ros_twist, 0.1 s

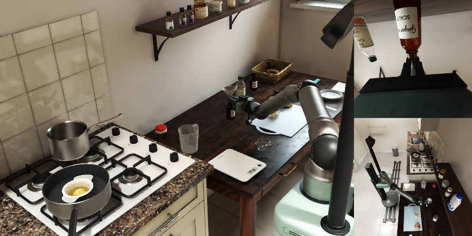R 762 -441 124, 98 -20 0, 20 98 0, 10. Base. Camera -402 1185 1071, 62 -64 -47, -74 -67 -7

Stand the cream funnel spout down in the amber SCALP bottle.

twist: {linear: {x: -0.012, y: -0.007, z: 0.001}, angular: {x: 0.00, y: 0.00, z: 0.00}}
gripper: {position: 0.050}
cmd_vel: {linear: {x: 0.000, y: 0.000}, angular: {z: 0.00}}
